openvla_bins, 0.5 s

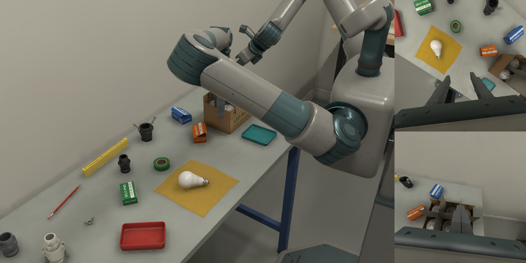R 142 -249 1710, -47 40 79, 61 -51 61, 0. L 76 -77 1438, 3 82 57, -10 -56 82, 62. Base. Camera 993, -3 -82 -57

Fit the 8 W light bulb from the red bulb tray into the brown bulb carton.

130 131 134 123 126 131 0 128 128 128 128 128 128 123 128 128 128
